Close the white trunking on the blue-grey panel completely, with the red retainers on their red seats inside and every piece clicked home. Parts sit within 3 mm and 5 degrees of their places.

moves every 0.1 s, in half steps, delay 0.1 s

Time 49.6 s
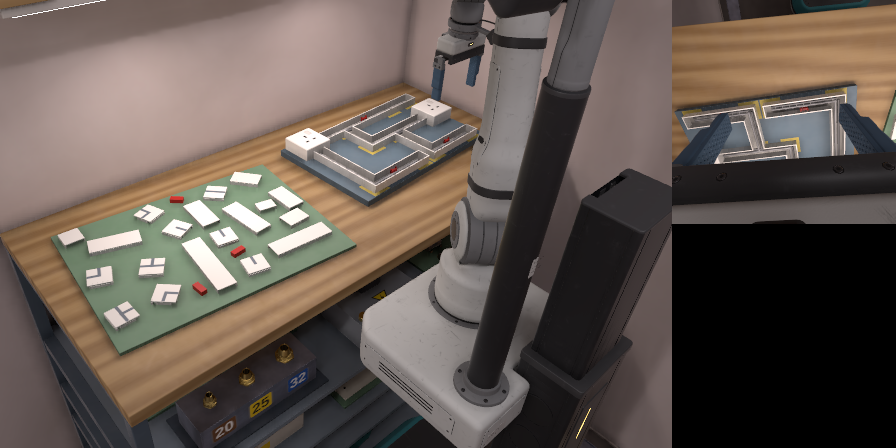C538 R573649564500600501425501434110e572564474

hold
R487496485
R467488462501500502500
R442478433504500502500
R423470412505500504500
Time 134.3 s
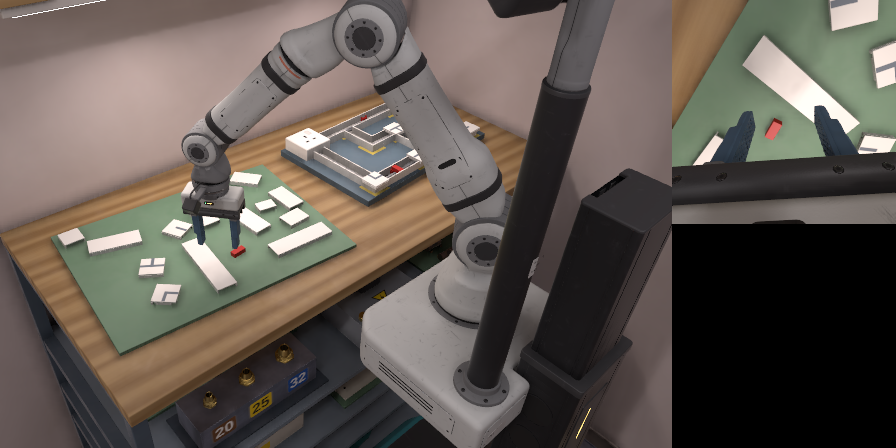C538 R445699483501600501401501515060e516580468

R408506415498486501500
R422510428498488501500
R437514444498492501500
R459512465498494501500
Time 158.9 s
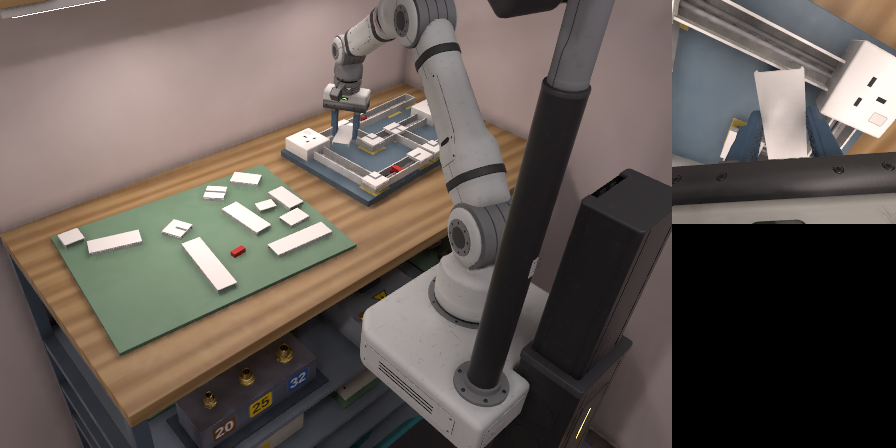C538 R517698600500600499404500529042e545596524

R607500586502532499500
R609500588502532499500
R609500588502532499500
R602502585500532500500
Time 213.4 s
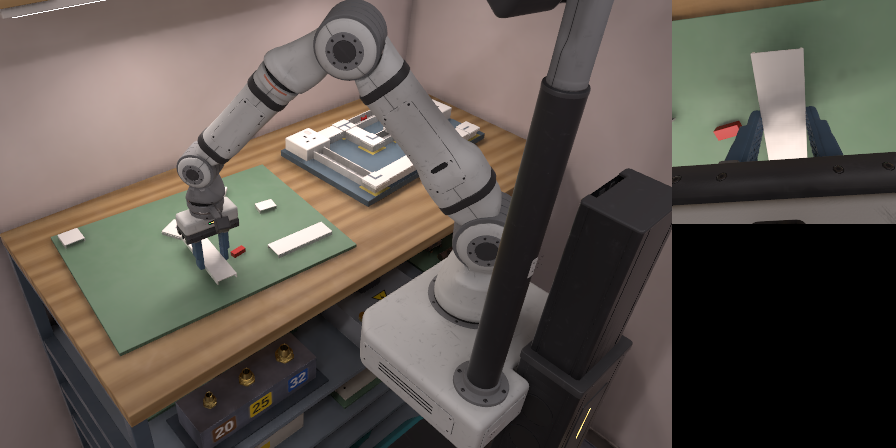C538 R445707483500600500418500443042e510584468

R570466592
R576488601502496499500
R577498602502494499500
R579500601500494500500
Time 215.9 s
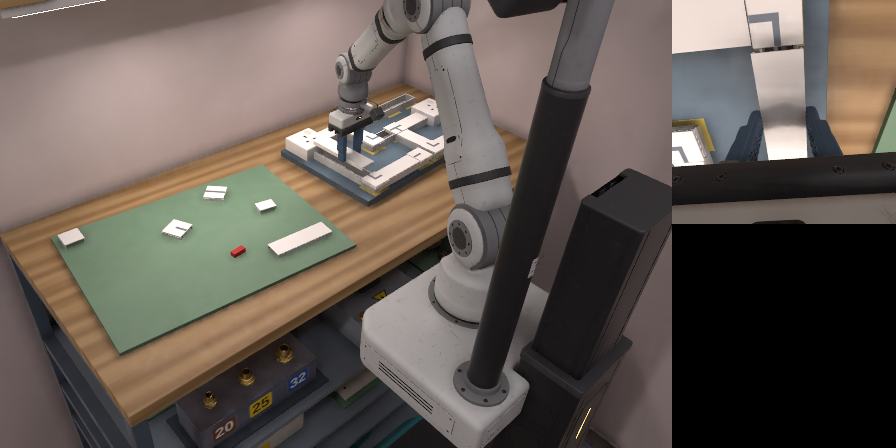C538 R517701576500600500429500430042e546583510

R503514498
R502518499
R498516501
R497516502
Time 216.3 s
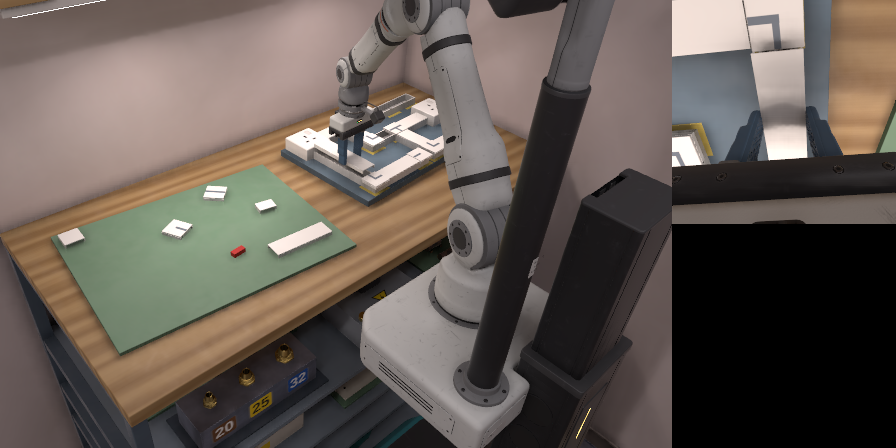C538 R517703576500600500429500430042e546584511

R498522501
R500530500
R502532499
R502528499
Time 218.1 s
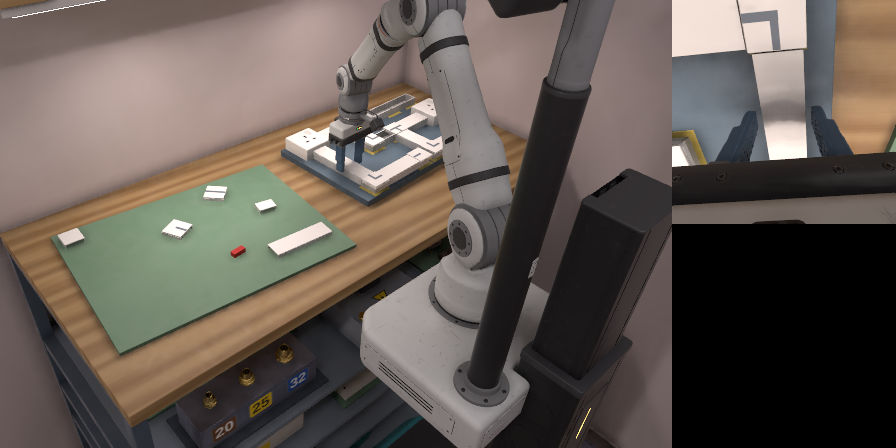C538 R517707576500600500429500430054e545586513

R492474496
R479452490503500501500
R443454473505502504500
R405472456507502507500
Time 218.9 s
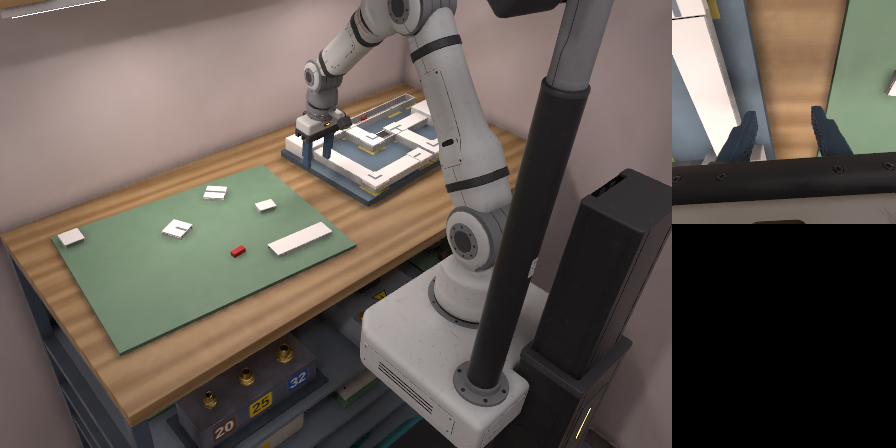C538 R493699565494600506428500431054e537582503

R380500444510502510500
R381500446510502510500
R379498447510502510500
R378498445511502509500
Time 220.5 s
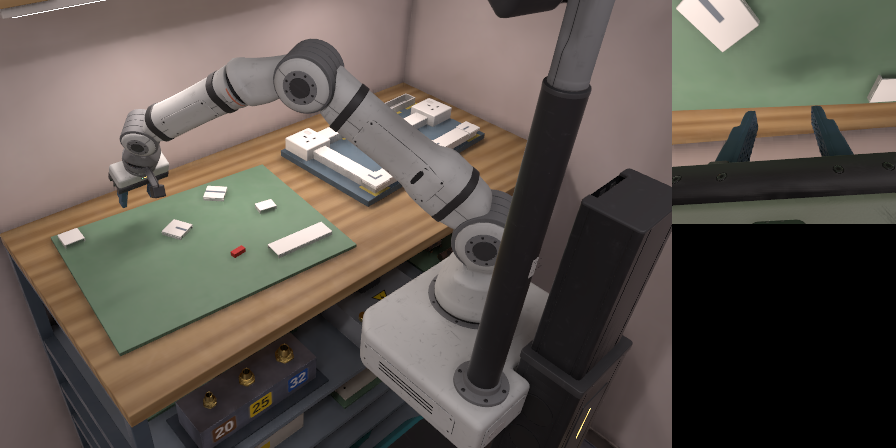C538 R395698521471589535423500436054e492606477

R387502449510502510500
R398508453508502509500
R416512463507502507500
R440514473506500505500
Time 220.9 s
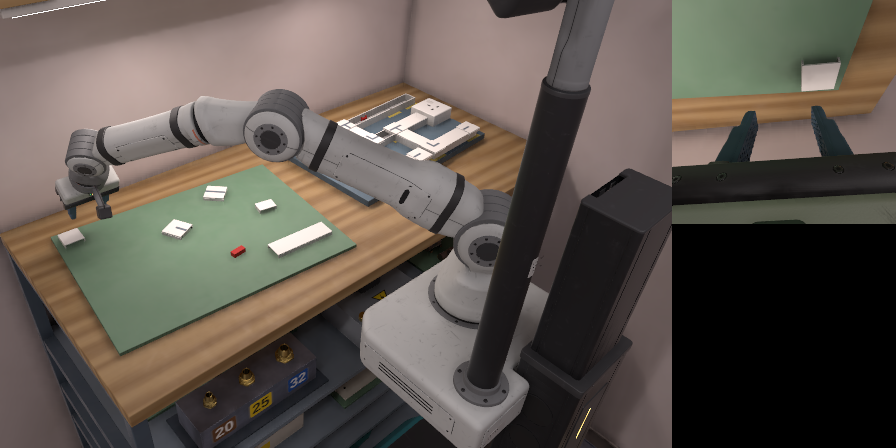C538 R371699510467585541422500438054e479627470

R467508486
hold
R498498501501500502500
hold
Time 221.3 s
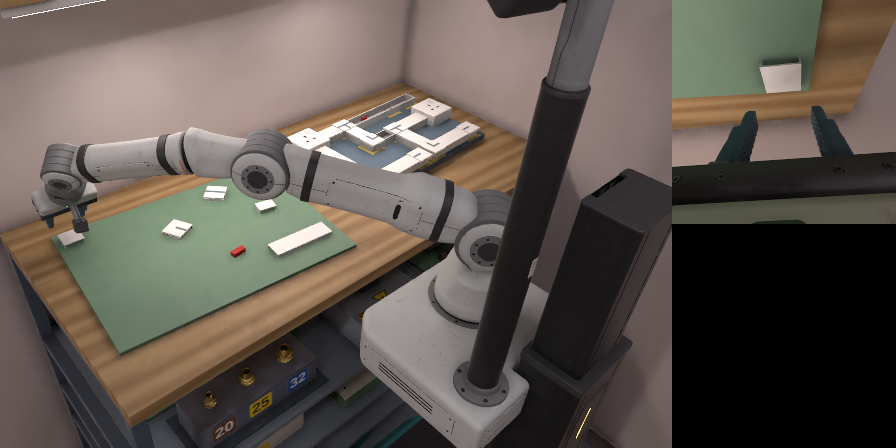C538 R363701506466583543422500438054e475641467

hold
R502520499
R502542499
R502554499
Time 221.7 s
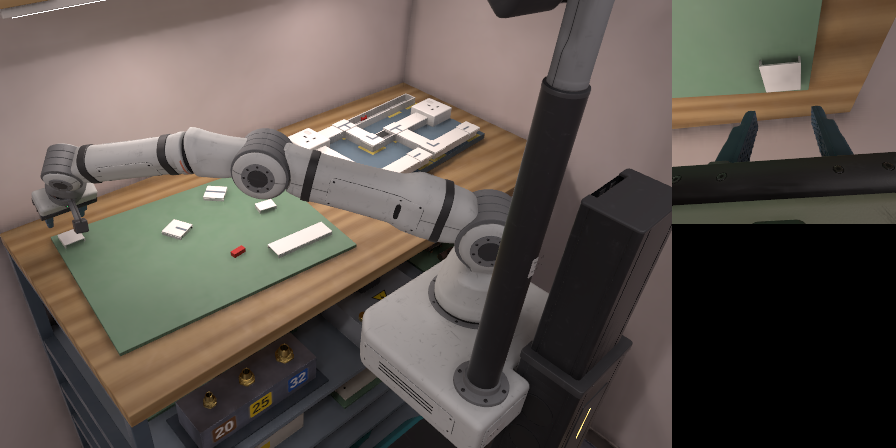C538 R363702506465583544422500438054e475640467

R500548500
R500536500
R500522500
R500510500
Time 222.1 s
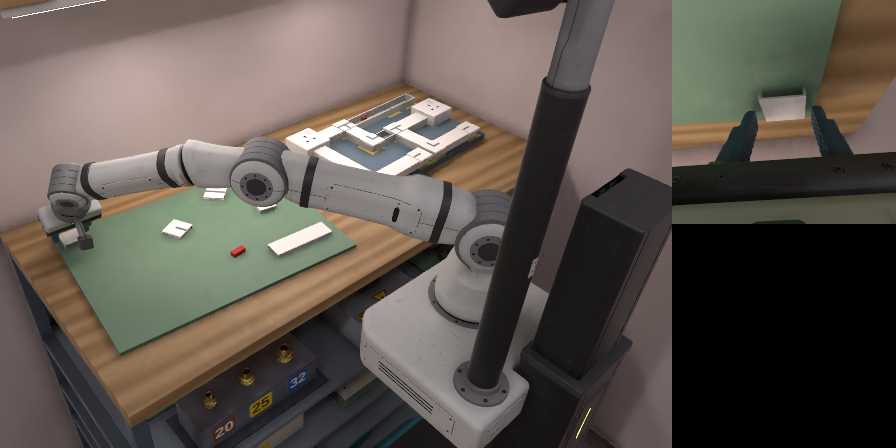C538 R363712506465583544422500438054e474645467

hold
hold
R500500500500500500478
hold
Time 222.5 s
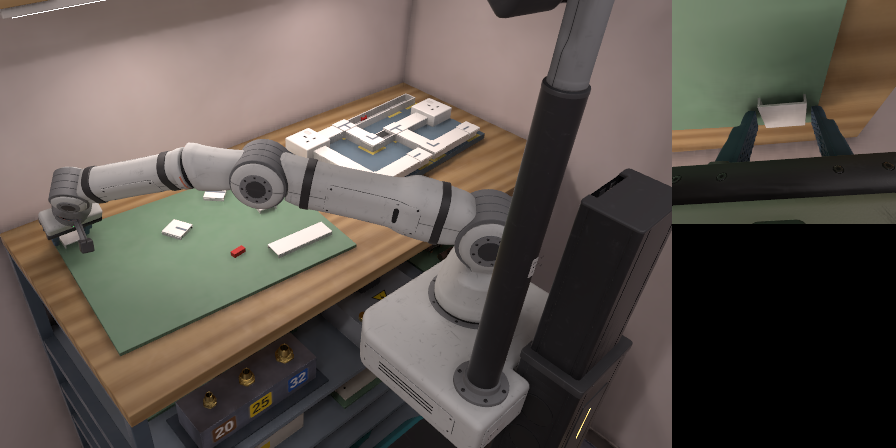C538 R363713506465583544422500438054e474645467

hold
hold
hold
hold
R503494501
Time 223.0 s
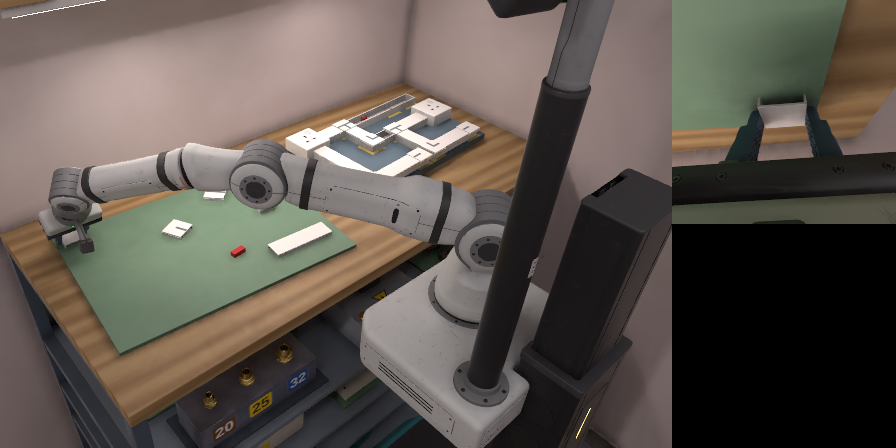C538 R363713506465583544422500438042e474646467

R513474505500504500500
R532454515500508500500
R567456531500516500500
R603474548500524500500
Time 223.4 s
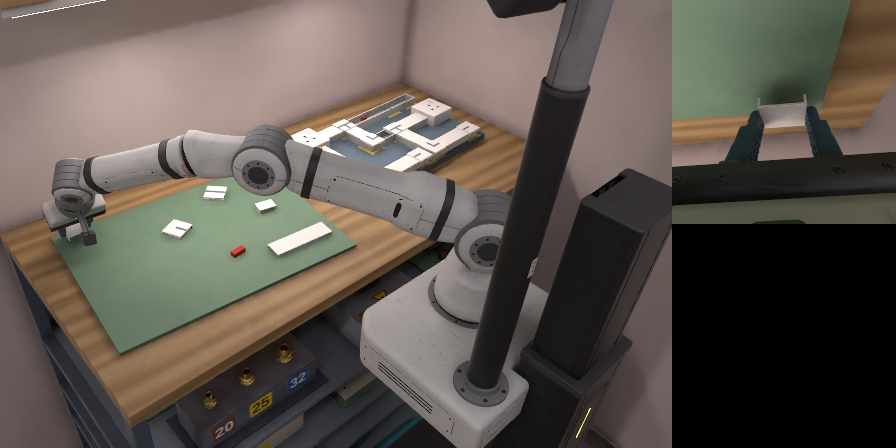C538 R367707508466583545420500441042e475638468

R626490557499532498500
R632496558499534498500
R632500558499534498500
R630500559501534497500
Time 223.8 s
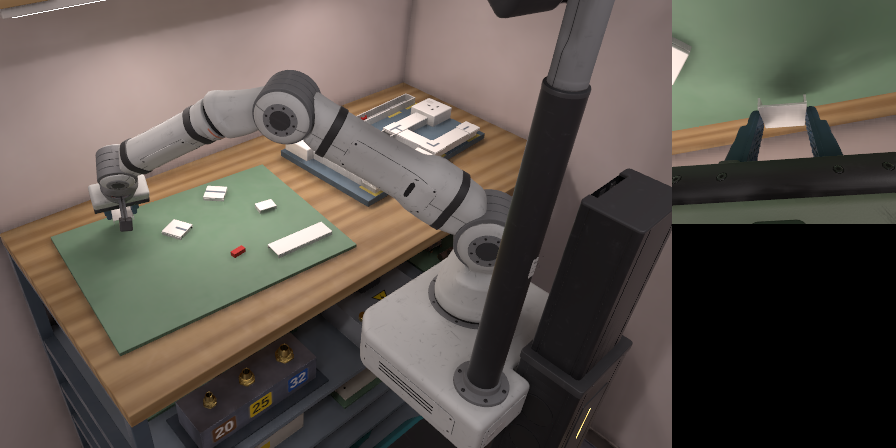C538 R392705520476583551409499459042e485615471

R626502557501532497500
R615508552502530499500
R593514541500524500500
R569518530499518498500
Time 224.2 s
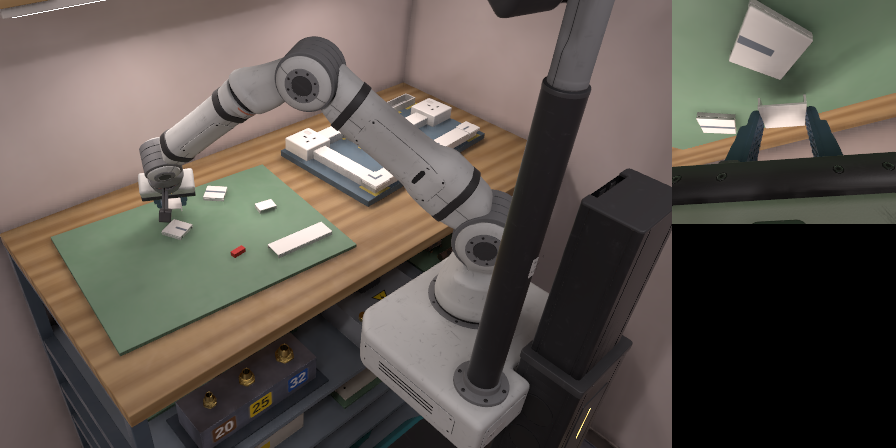C538 R417706531488583555402499479042e494603476

R538524517499512498500
R514530507
R501528502
R499520498
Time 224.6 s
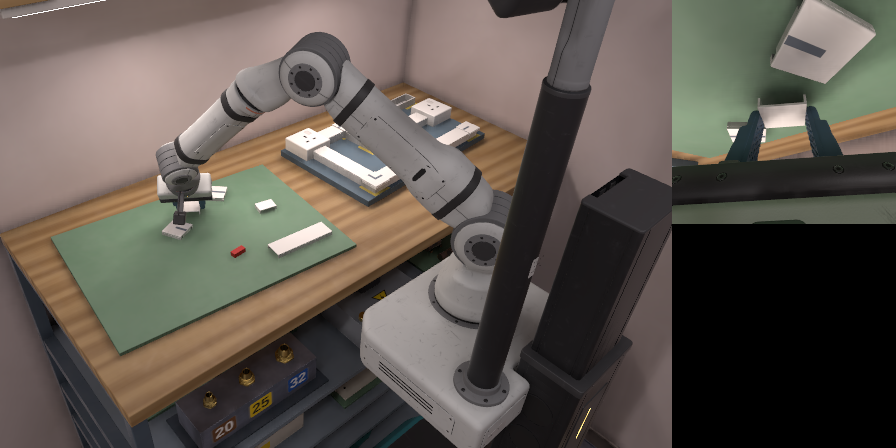C538 R424712534492583555401500486042e496602479

R500508500
hold
hold
R500500500500500500512
hold
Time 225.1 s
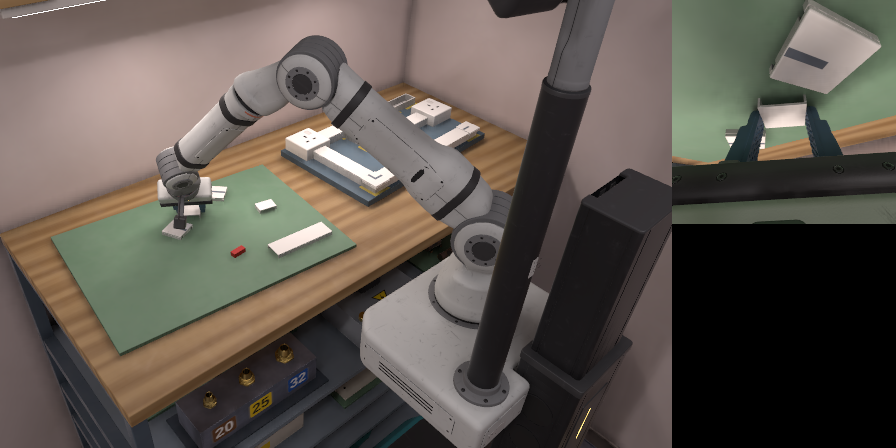C538 R424713534492583555401500486042e494604479

hold
hold
hold
hold
R502502499481500496500
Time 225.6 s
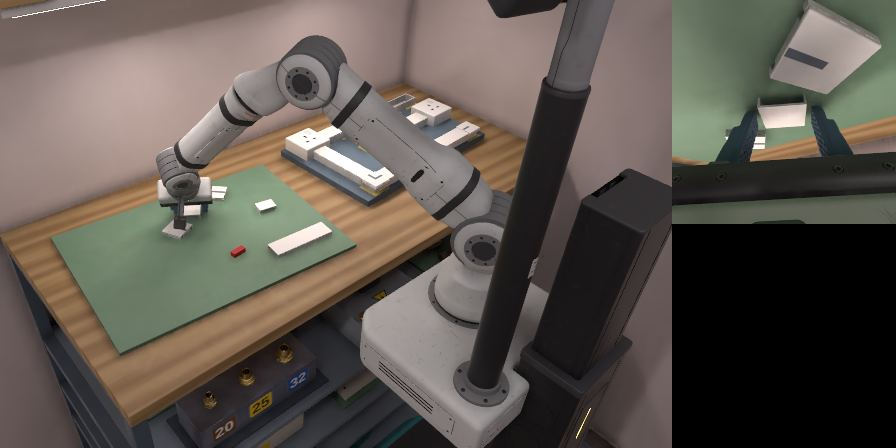C538 R424713534492583555401500486054e494604479

R502504496457500493500
R501504497444502492500
R499504496444502492500
R498502494444500492500
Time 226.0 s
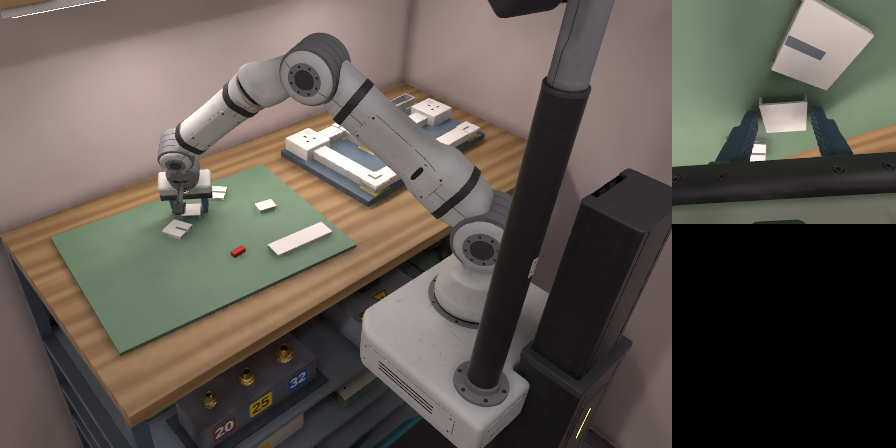C538 R424714533496594534401500486054e496604484

R499500496447500493500
R501500497463500496500
hold
hold
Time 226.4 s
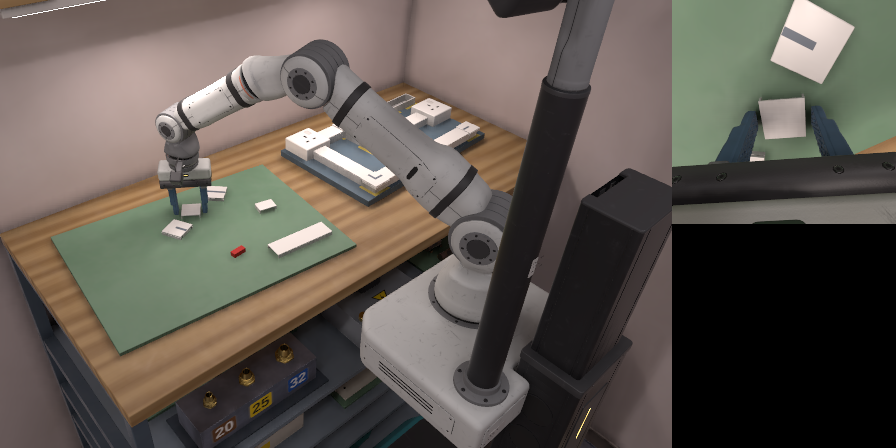C538 R424714533500600501401500487054e495611494

hold
R501500502500500500478
hold
hold
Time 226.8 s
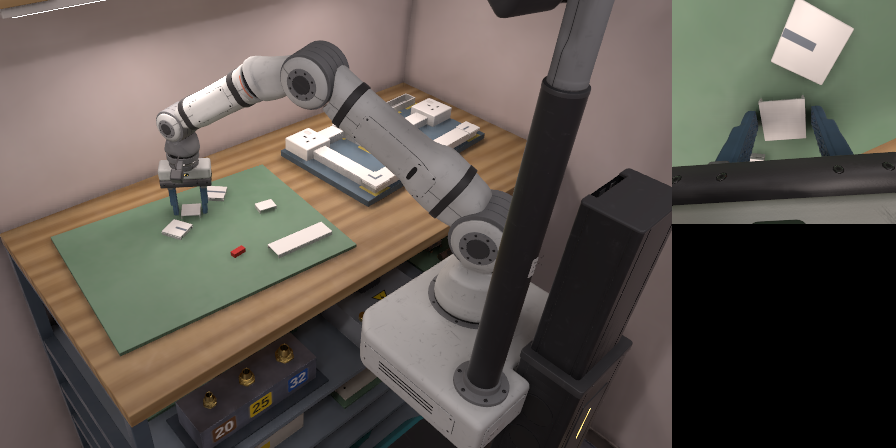C538 R424714533500600500401500486054e495611494

hold
hold
hold
R500494500
R503466501500502500500
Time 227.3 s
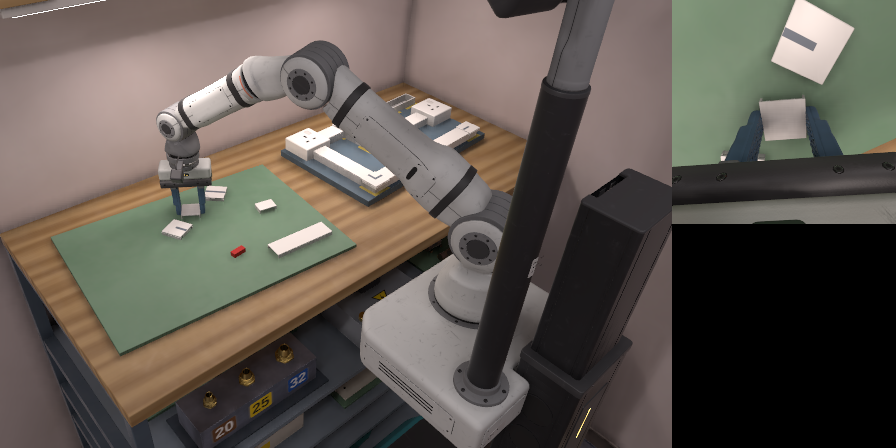C538 R424714533500600500401500486042e495611494

R509436506500506500500
R541422528500512500500
R575432553500520500500
R601456574500524500500
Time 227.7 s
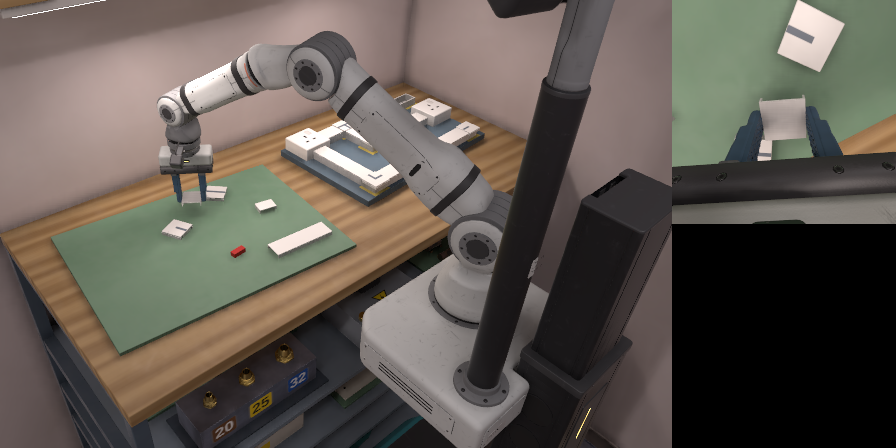C538 R427704534500600500400500490042e500605494

R610480580500526500500
R613496580499524498500
R614500582500524500500
R616500581500524500500
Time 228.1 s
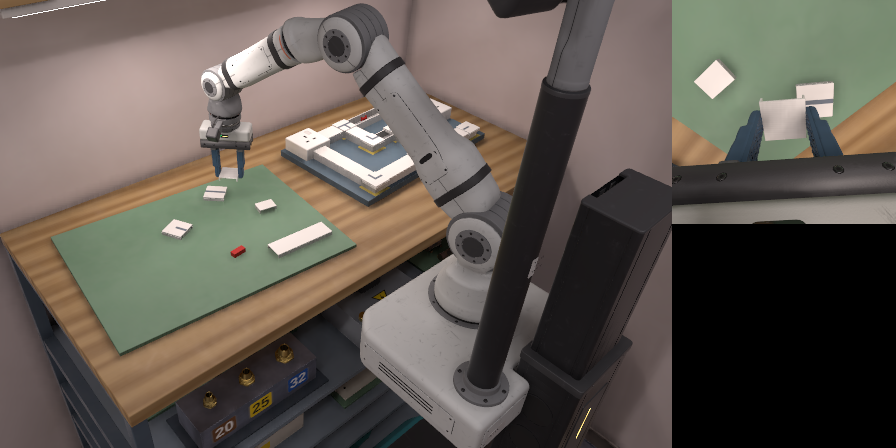C538 R448699550500600500400500508042e512596500

R616500581502526499500
R614500582501526497500
R614500582501526497500
R614500582500524500500
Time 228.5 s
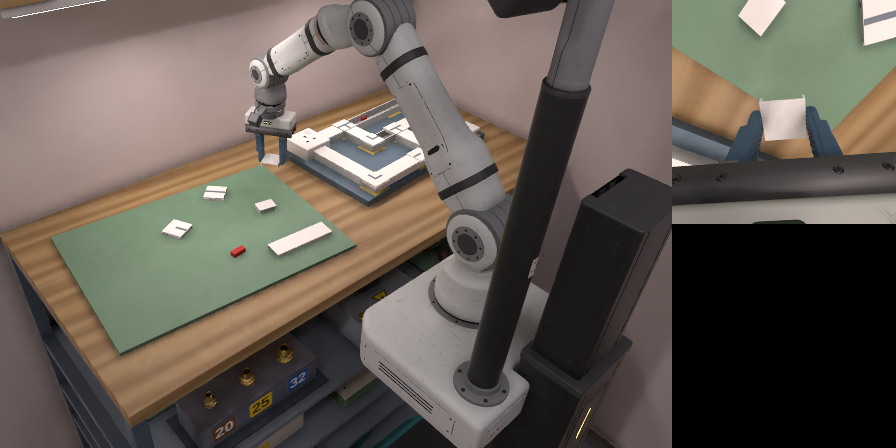C538 R472699567500600500403500526042e524592507

R614498582500524500500
R614498582502524499500
R614500582502524499500
R613500580502526499500
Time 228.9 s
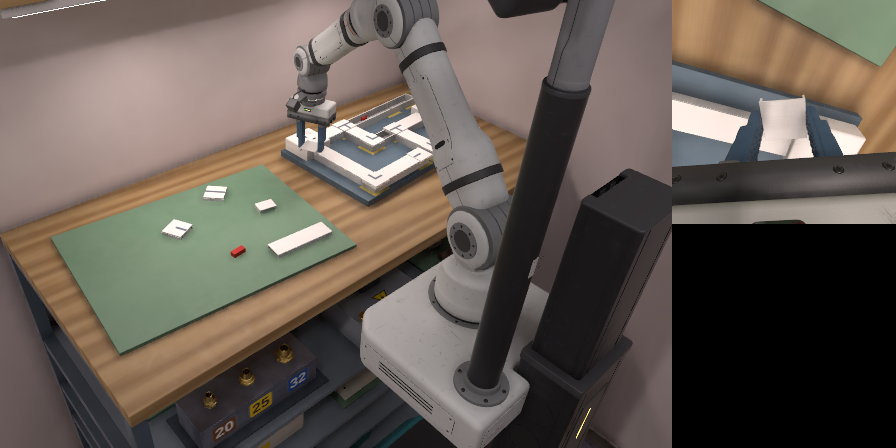C538 R495699584500600500409500542042e535592515

R615500579500526500500
R614500582500524500500
R613502580500524500500
R607506575501522497500
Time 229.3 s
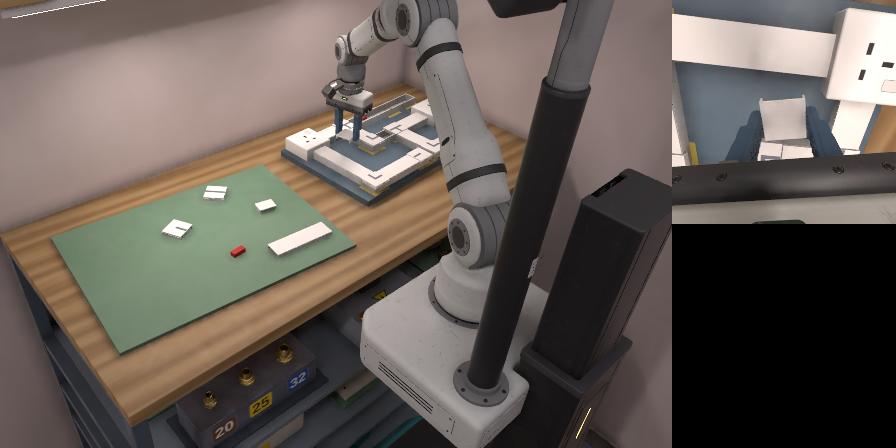C538 R519699600499600500418500557042e546595524

R594508567502520499500
R571512551502516499500
R552512537500512500500
R529510521500508500500
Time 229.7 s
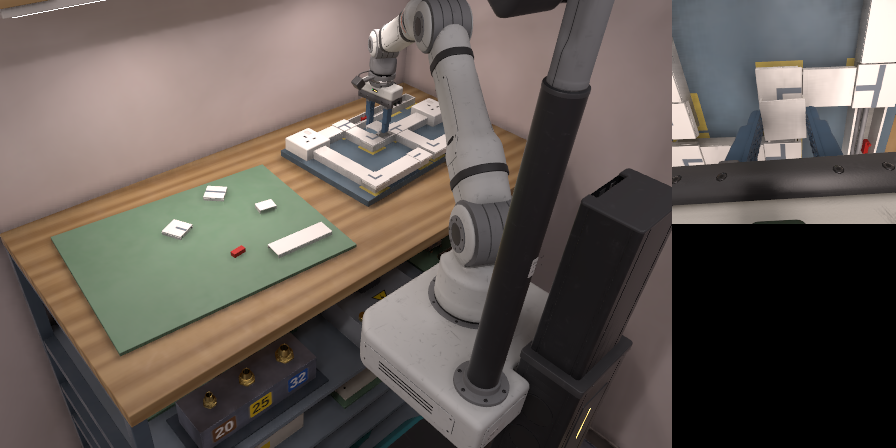C538 R538700614500600500427500568042e555602532

R514506510
R504502502
hold
hold
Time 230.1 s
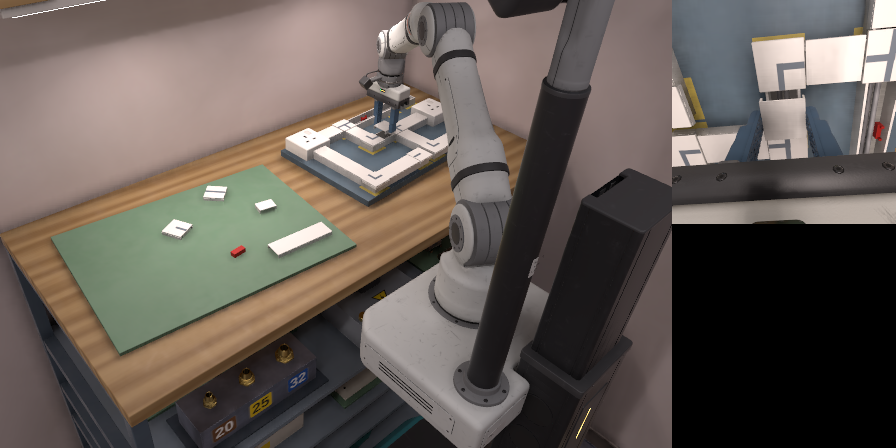C538 R542702617500600500430500571042e557604534

R500508500
R500516500
R500522500
R500524500
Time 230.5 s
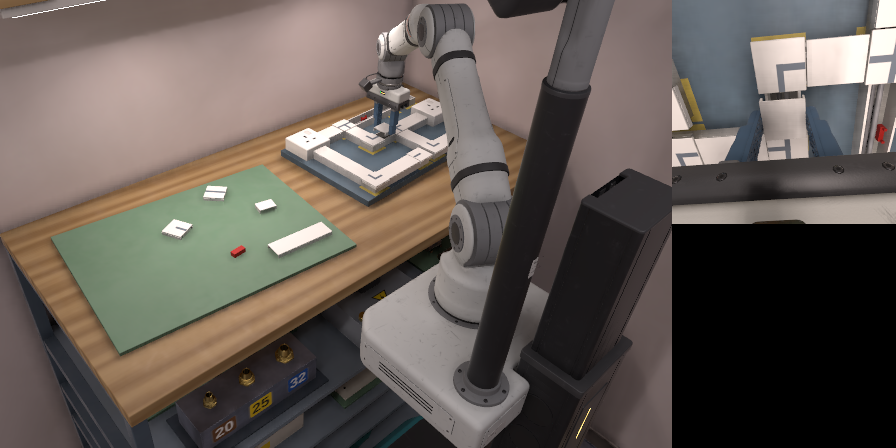C538 R542704617500600500430500571042e557605535

R500522500
R500522500
R500524500
R502524499
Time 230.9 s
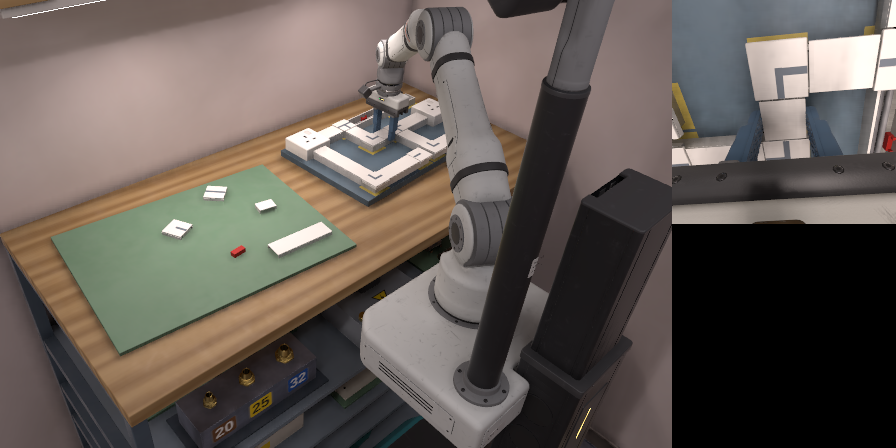C538 R542708617500600500430500571042e557607536

R502526499500500500500
R502524499
R502510499
R502498499
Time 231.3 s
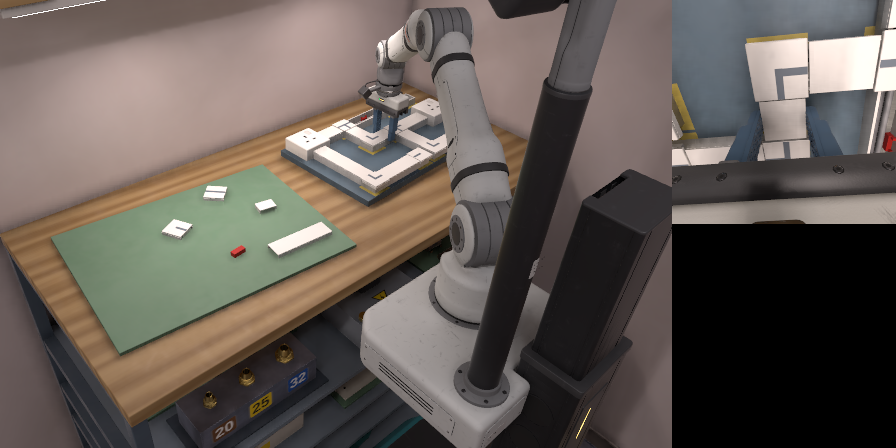C538 R542708617500600500430499571042e556607536

R502494499
hold
hold
R502494499500500500518
hold
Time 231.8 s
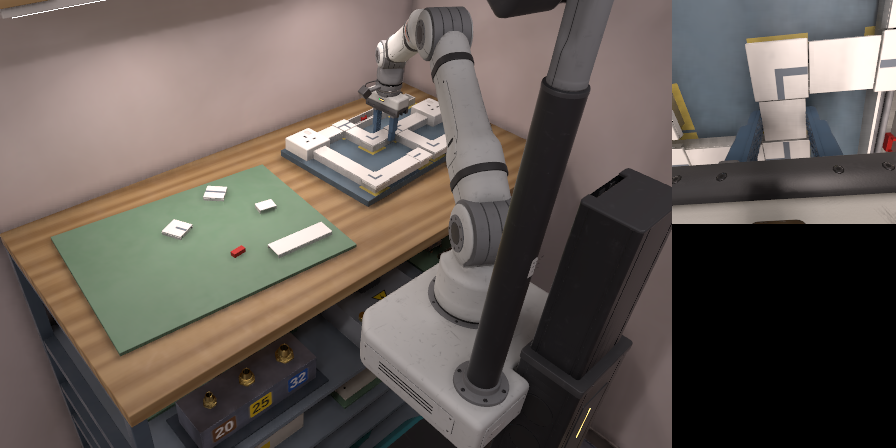C538 R542708617500600500430500571042e556606536

hold
hold
hold
hold
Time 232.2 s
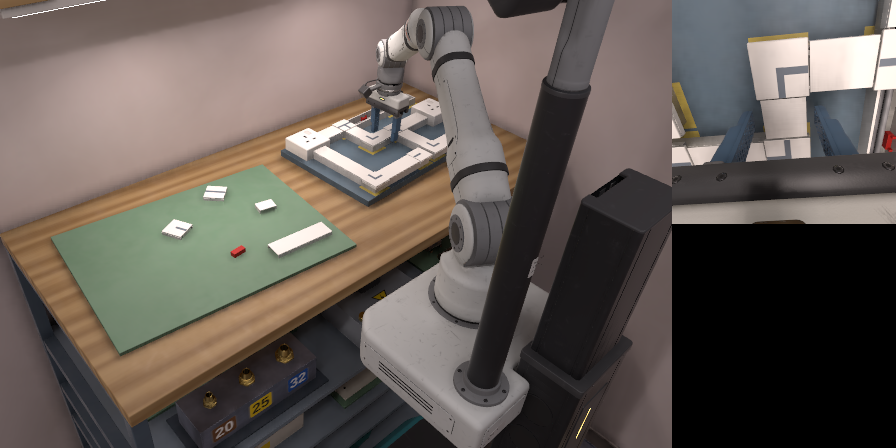C538 R542708617500600500430500571060e557606536

R496484498
R488460493500498500500
R463450477500492500500
R428464455500486500500
R399482438500480500500
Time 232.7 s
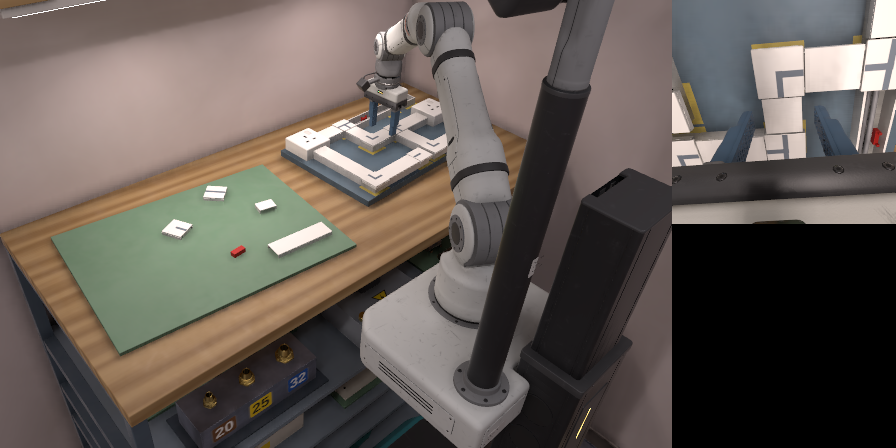C538 R539701615500600500428500569060e555603533

R388494431499478498500
R389498430499478498500
R391500432500478500500
R391500432498478501500
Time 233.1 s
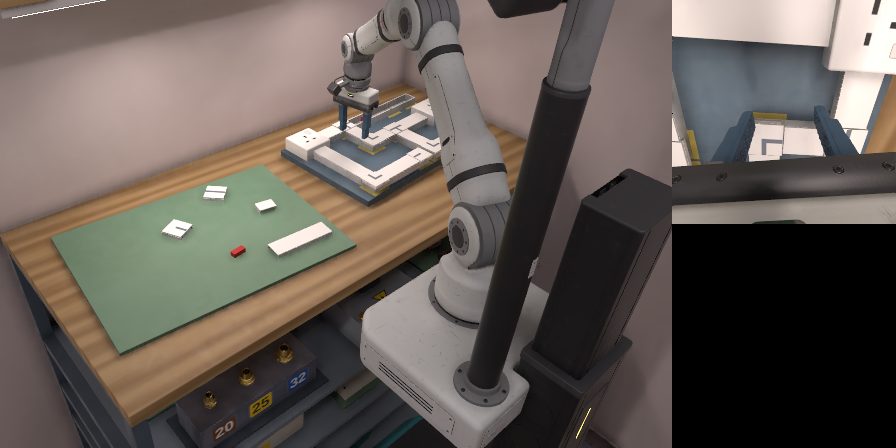C538 R518699602501600500419500558060e545597525

R389498430498478501500
R389500430498480501500
R389500430500480500500
R391500432501478502500
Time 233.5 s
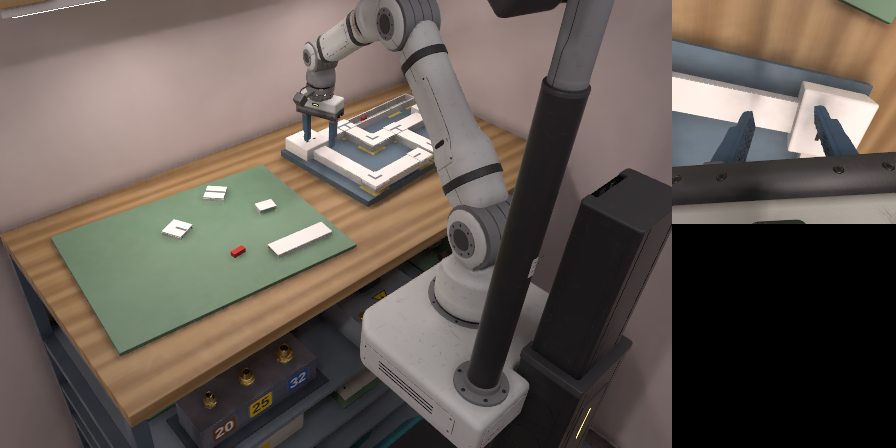C538 R495699588500600500411500545060e535595518

R389500433501478502500
R391500432498478501500
R391500432498478501500
R391500432498478501500
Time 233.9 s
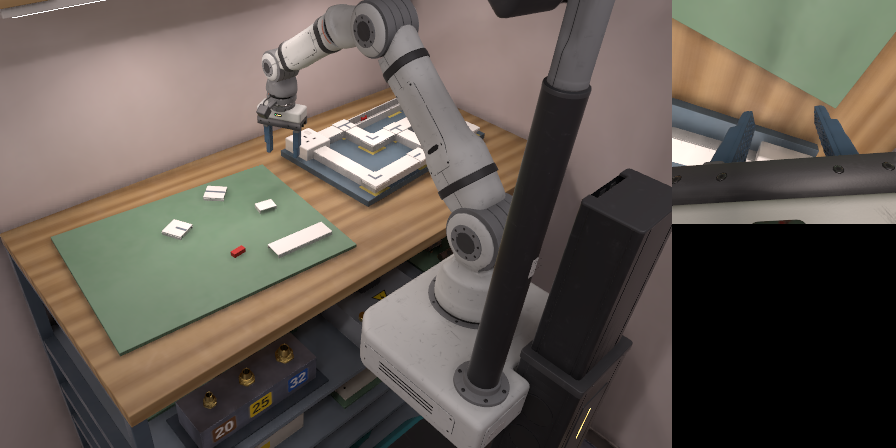C538 R472699574500600500405500531060e524596511

R391500432500478500500
R393502435500478500500
R399506438500480500500
R415510447499484503500
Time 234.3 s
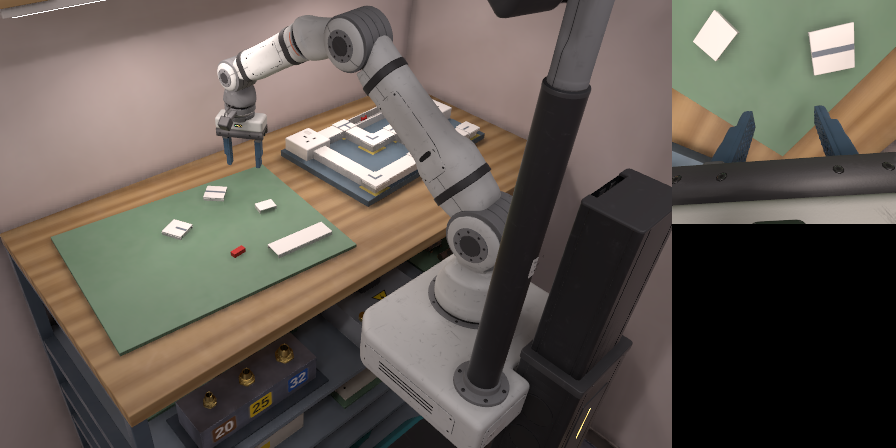C538 R450699560501600500401501516060e512600505

R435514457499488503500
R459512475498492501500
R480506489500496500500
hold
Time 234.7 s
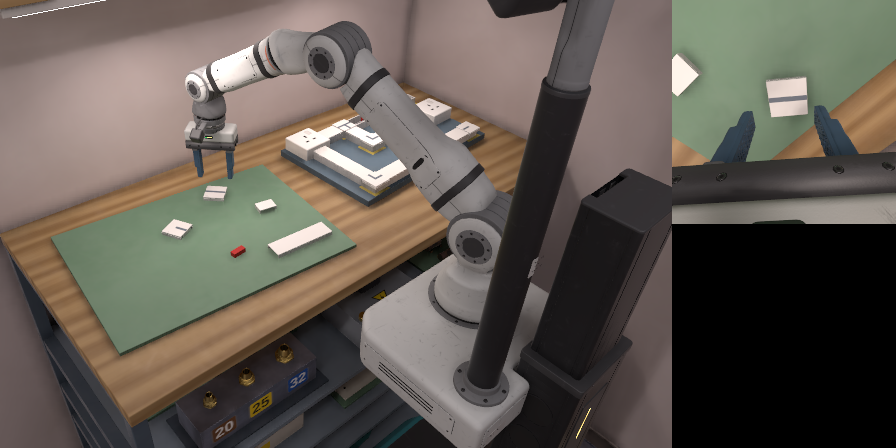C538 R436702551500600500400500506060e504606502

R502498499
hold
R500510500
R501530502
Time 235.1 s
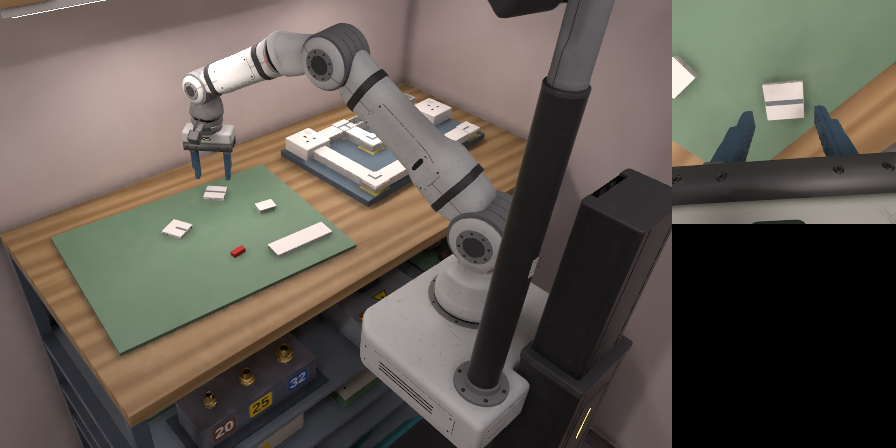C538 R435702551500600500400500506060e504606501

R502548503
R503552501
R502542499
R502528499
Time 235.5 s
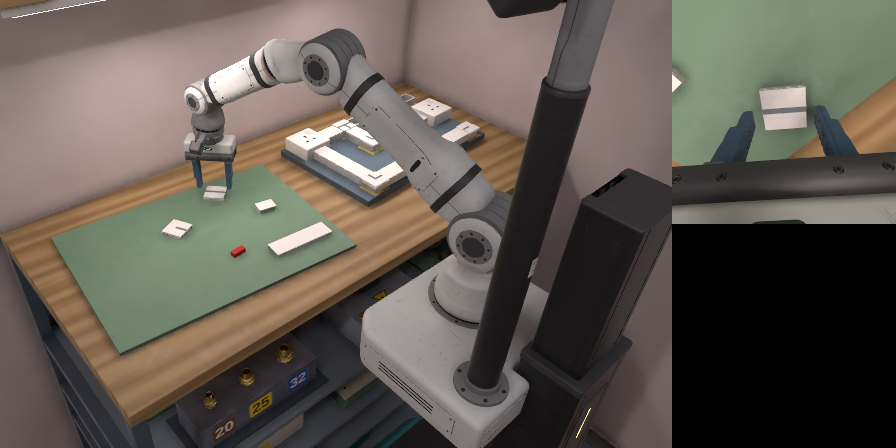C538 R435710551500600500400500506060e502609503

R500518500
hold
hold
hold
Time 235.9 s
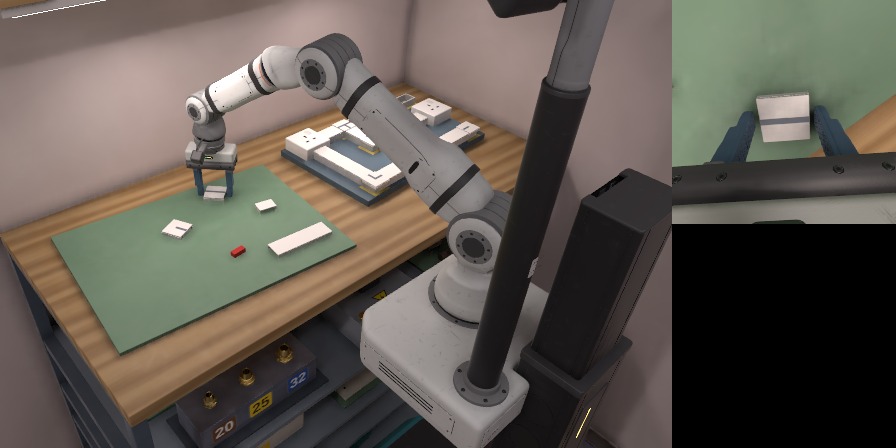C538 R435715551500600500400500506060e501611504

hold
R500500500500500500478
hold
hold
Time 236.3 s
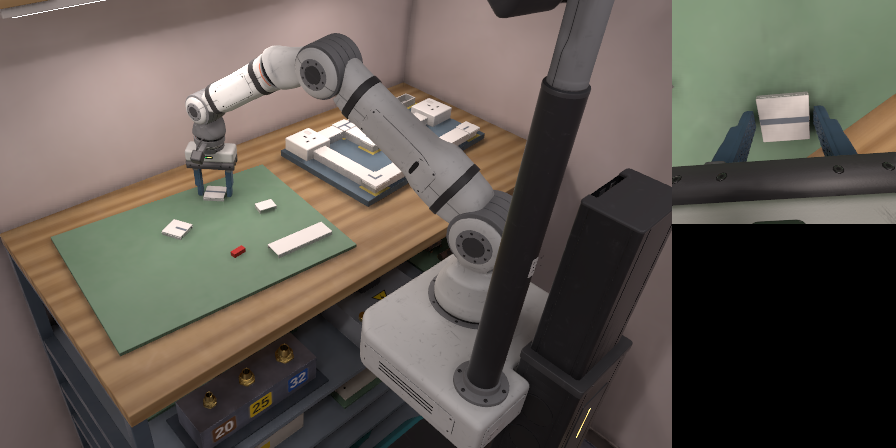C538 R435714551500600500400500506054e501611504

hold
hold
hold
R502494499
R502470499
